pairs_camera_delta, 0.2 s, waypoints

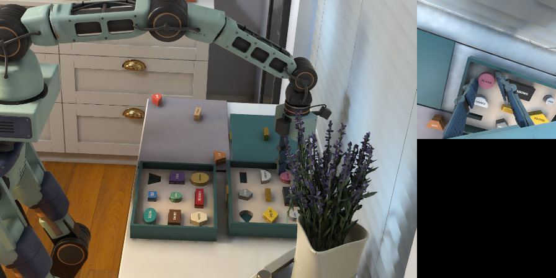R 209 86 1786, -5 86 51, 55 45 -70, 45. Base. Camera 1015, 5 -86 -51

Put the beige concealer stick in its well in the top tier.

position x=+0 y=-3 z=-2 rotation rx=-0.1 ry=+0.1 rz=-0.1 grip=+8 | base forward=+0 left=+0 turn_left=+0.0
